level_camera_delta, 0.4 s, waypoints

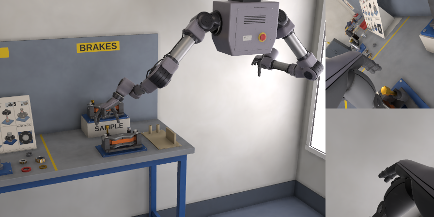R 620 605 2725, -6 90 43, -14 -43 89, 96, tips 15 -12 123, 26 105 124, 5 106 125, -16 106 122, -40 102 103. L -292 783 2174, 3 99 -13, 97 0 24, 96, tips 15 13 123, 26 -101 126, 5 -106 125, -11 -40 66, -27 -38 59. Base. Camera 1783, 0 31 95, 100 -1 0

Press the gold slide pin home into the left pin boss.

Rt500500500 L499503500499500500493t500489502i500503500m500506500r500500500l500500500 B500500500
